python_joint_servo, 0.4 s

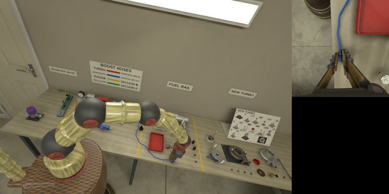R joints 81 40 47 53 0 40 20, 140 -662 873, 0 0 -100, 98 -18 0, 13. Torso joints 370. Base. Camera -298 -264 1867, 75 -16 -64, -9 -98 15
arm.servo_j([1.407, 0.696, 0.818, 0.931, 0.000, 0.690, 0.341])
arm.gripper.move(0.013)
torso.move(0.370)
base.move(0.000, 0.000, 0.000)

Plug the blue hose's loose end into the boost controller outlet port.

arm.servo_j([1.366, 0.479, 0.843, 1.082, -0.002, 0.727, 0.257])
arm.gripper.move(0.000)
